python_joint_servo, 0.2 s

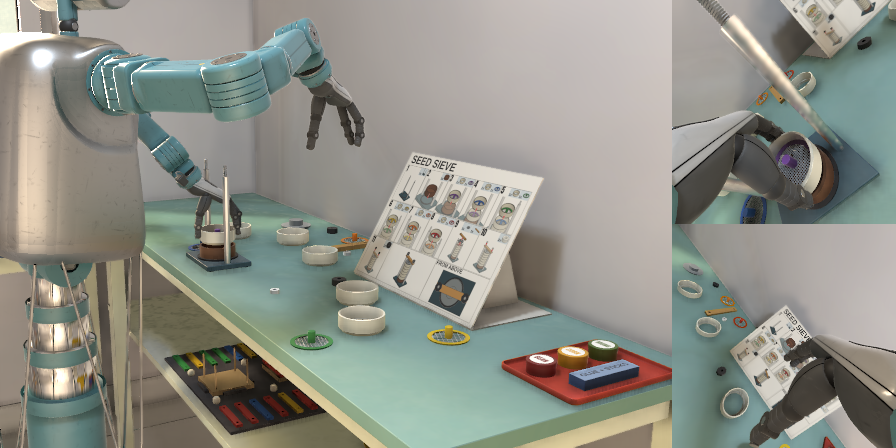R joints 105 94 -81 127 -101 73 -145, 410 -400 1099, 0 0 -100, 100 0 0, 96, tips 15 -12 123, 21 106 124, 4 106 125. L joints 84 25 -113 114 27 -68 95, 436 40 840, 0 -1 -100, -96 27 0, 83, tips 15 1 125, 23 -99 126, 6 -96 126. Torso joints 317. Base. Camera -676 -1533 1273, 68 70 -21, 72 -69 0
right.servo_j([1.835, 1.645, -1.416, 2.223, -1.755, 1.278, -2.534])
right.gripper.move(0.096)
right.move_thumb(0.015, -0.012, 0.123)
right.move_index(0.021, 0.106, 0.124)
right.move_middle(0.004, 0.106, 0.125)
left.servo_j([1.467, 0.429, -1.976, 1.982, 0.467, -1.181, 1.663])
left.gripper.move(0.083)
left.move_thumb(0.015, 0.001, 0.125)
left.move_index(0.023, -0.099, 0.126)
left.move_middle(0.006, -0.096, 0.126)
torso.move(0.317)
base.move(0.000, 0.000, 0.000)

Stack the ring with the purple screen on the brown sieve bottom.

left.servo_j([1.456, 0.426, -1.979, 1.973, 0.455, -1.178, 1.666])
left.gripper.move(0.069)
left.move_thumb(0.015, -0.011, 0.126)
left.move_index(0.022, -0.093, 0.127)
left.move_middle(0.006, -0.089, 0.126)
